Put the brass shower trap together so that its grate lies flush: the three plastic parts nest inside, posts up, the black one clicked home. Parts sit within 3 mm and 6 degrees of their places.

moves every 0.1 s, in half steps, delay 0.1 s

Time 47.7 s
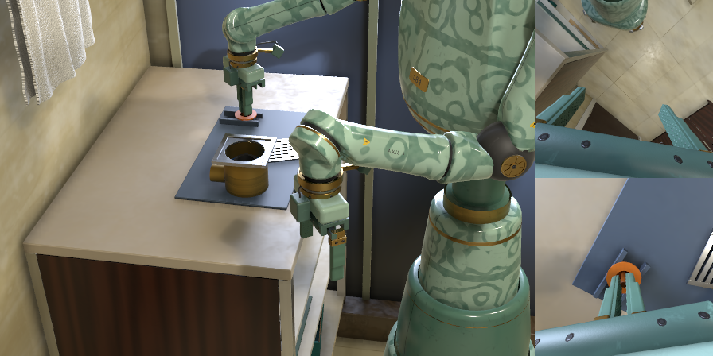C533 R478755711500600500554500416009e542668698 L513724535501600500535500406110e583681542

R500500500500500500540
R500498500500498500540
R500498500500498500540
R500500500500500500532
hold
hold
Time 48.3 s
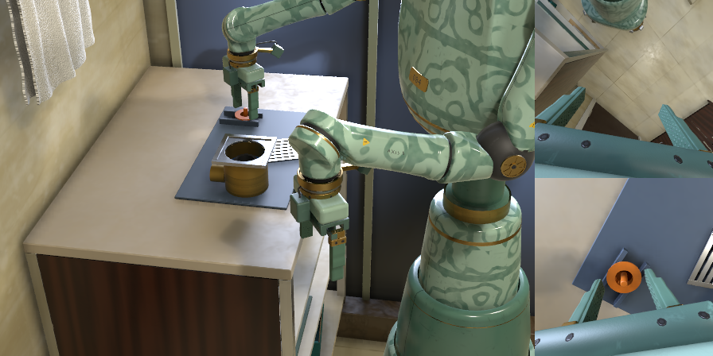C533 R478755711500600500555500416062e542668698 L513724535501600500535500406110e583681542

R501500499
R501504499500498500500
R500506500
R500506500
R500504500
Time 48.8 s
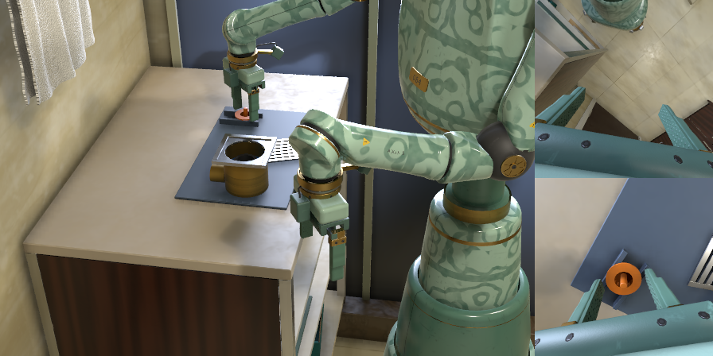C533 R478756711500600500555500417062e541668698 L513724535501600500535500406110e583681542

hold
hold
R500498500500500500460
R500500500500500500460
R500500500500500500490
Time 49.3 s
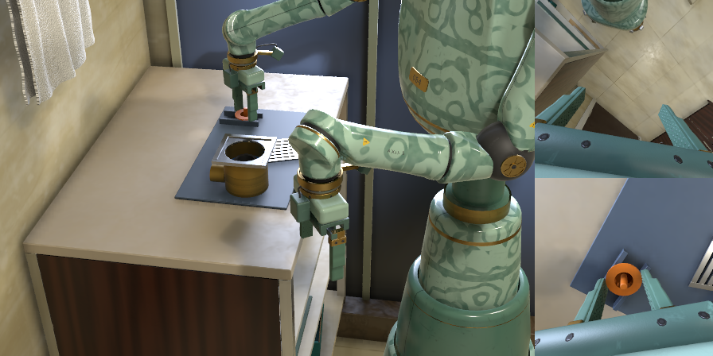C533 R478756711500600500555500417051e541668698 L513724535501600500535500406110e583681542

R500500500500500500490
R500500500500500500490
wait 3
R500500500500500500500
R500498500500504500500
R500496500500508500500
R500494500500512500500
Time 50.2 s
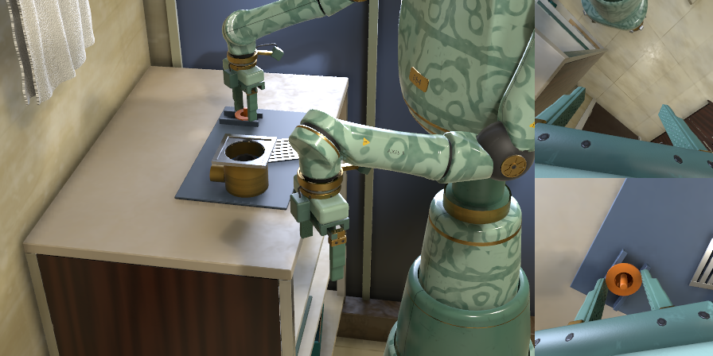C533 R478756711501600500554500416051e541668698 L513724535501600500535500406110e583681542

R500494500501514501500
R500494500500518503500
R500494500499522501500
R500494500500524500500
R500496500500524500500
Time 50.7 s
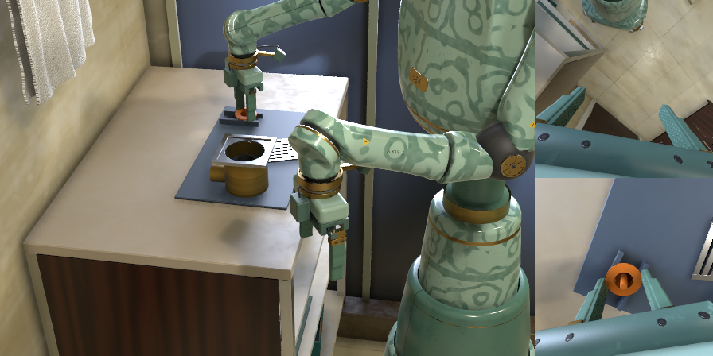C533 R478756711500600500543500410051e542669697 L513724536501600500535500406110e583681542

R500496500500520500500
R500496500500516500500
R500498500500514500500
R500498500500512500500
R500496500500510500500
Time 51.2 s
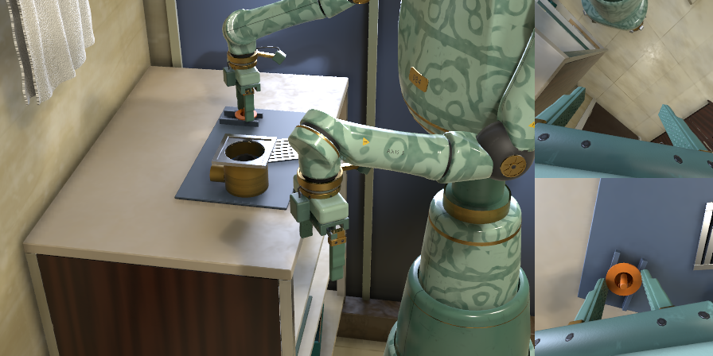C533 R478756711500600500530500405050e541669697 L513724536501600500535500406110e583681542

R500496500500514500500
R500496500500520500500
R500498500500524500500
R501498499501526501500
R501496499501526501500
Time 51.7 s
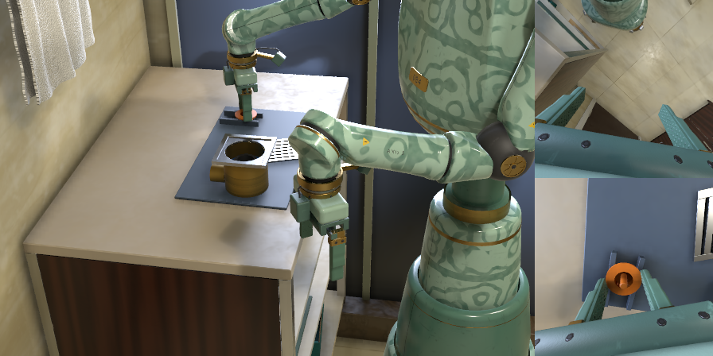C533 R478756711501600500517500402050e541670696 L513724535501600500535500406110e583681542

R501496499500528500500
R501496499497526500500
R500498500499522501500
R500496500499516501500
R500496500500514500500
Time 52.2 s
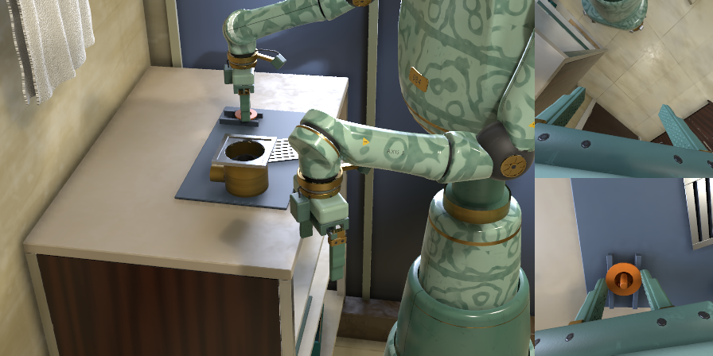C533 R478756711500600500501500400050e542670695 L513724535501600500535500406110e583681542

R500496500500516500500
R499496499500516500500
R500498500500512500500
R500496500500510500500
R500496500500512500500
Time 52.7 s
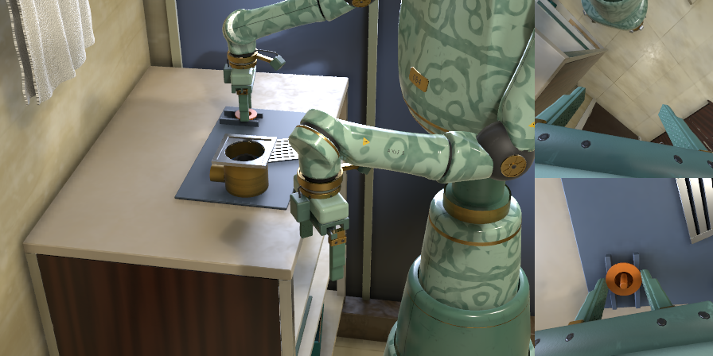C533 R478756711500600500492500400050e542670695 L513724536501600500535500406110e583681542

R500496500500510500500
R500498500499510501500
R499496499499510501500
hold
hold
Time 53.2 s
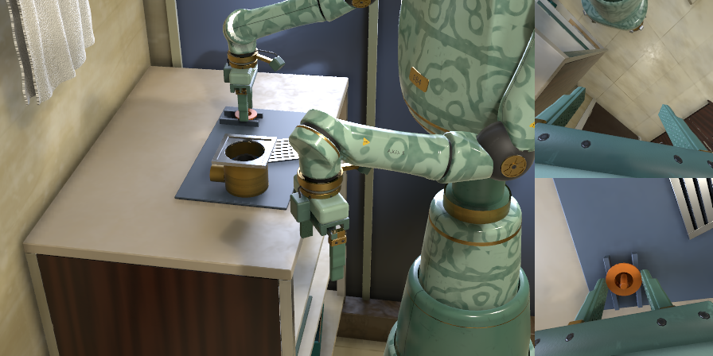C533 R478756711500600500486500401051e542671694 L513724535501600500535500406110e583681542

R500496500501504501500
hold
hold
R499496499500494500500
R499496499500482500500
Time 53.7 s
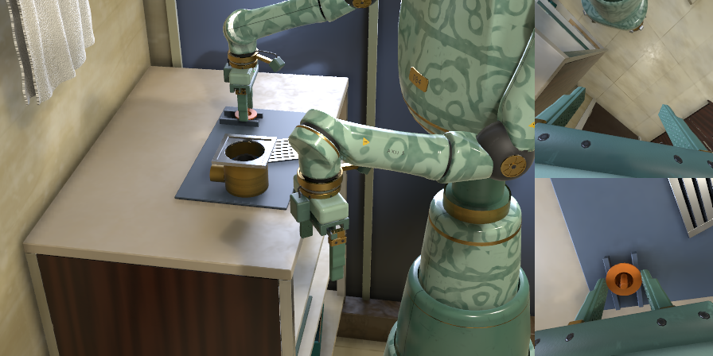C533 R478756711500600500484500401051e542671694 L513724536501600500535500406110e583681542

R500494500500470500500
R501494499500466500500
R504494498500464500500
R501498499500500500460
R499500501
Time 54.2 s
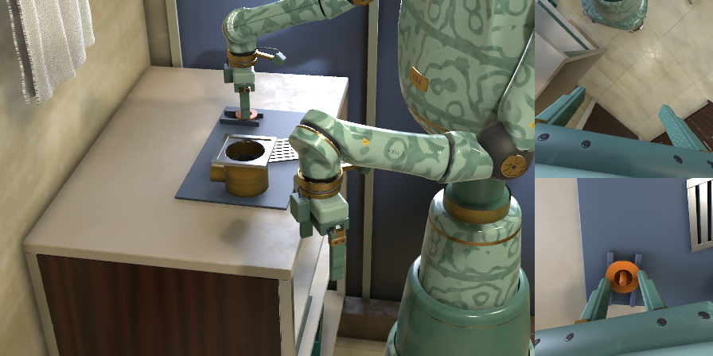C533 R478755711500600500511500401041e542670696 L513724535501600500535500406110e583681542

hold
hold
hold
R500500500500500500540
R500500500500500500540
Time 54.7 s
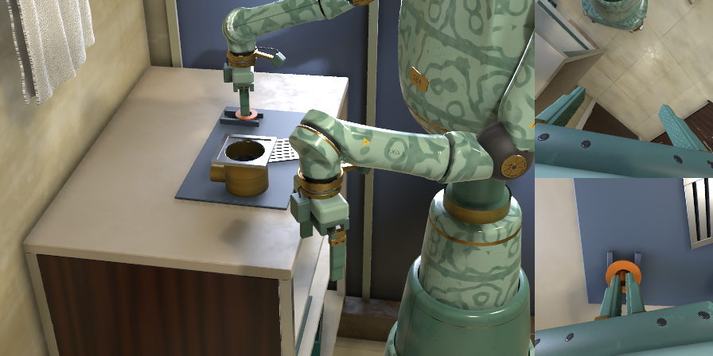C533 R478755711500600500503500400011e542670696 L513724535501600500535500406110e583681542

R500500500500500500536
hold
hold
R501502501
R501504501
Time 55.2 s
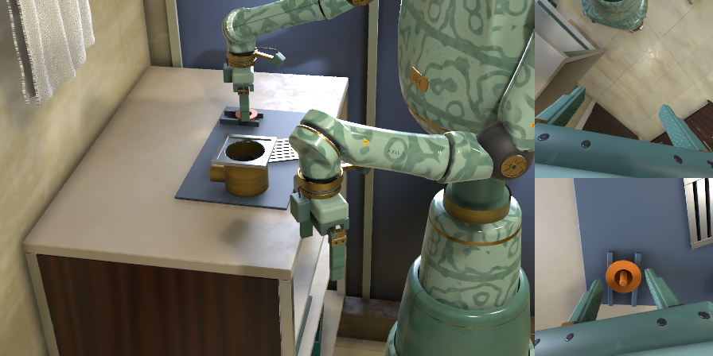C533 R478755711500600500503500400062e542670696 L513724535501600500535500406110e583681542

R501506499
R501506499
R503504500
hold
R500500500
